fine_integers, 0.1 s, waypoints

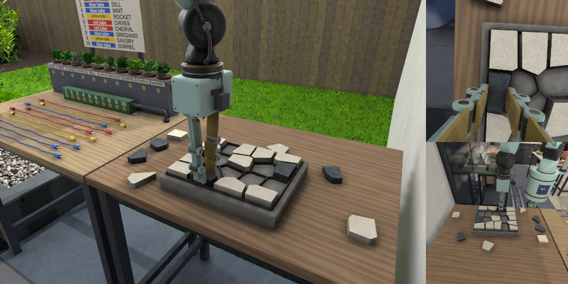R 507 -472 83, 0 0 -100, 100 -7 0, 33. Camera -16 -826 472, 76 48 -44, 53 -85 -2
50664,-47231,8337,-22975,-21355,12,3274

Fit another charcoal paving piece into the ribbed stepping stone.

50623,-47237,8032,-22893,-21501,12,2296
